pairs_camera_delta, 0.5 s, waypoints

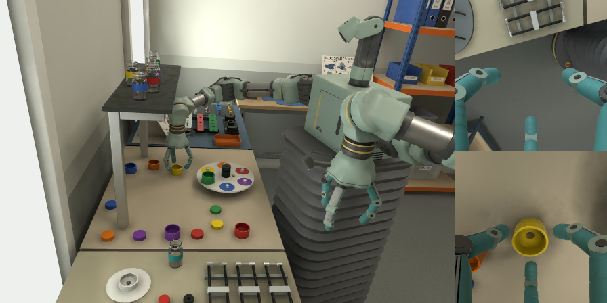R -209 53 1388, -8 89 45, 40 44 -80, 61, tips 0 -38 147, 34 20 147, -33 19 147. L 244 136 736, -7 89 44, -34 -44 83, 85, tips 0 50 147, 44 -25 147, -44 -25 147. Base. Camera 1539, 7 -89 -44

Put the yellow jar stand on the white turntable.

R: position x=-1 y=+15 z=+7 rotation rx=-0.1 ry=+0.0 rz=-0.1 grip=-30 thumb thumb_x=+0 thumb_y=+10 thumb_z=+0 index index_x=-10 index_y=-6 index_z=+0 middle middle_x=+10 middle_y=-6 middle_z=+0 | L: position x=+0 y=+0 z=+0 grip=+1 thumb thumb_x=+0 thumb_y=+0 thumb_z=-1 index index_x=+0 index_y=-1 index_z=+0 middle middle_x=+0 middle_y=+0 middle_z=+0 | base forward=+0 left=+0 turn_left=+0.0
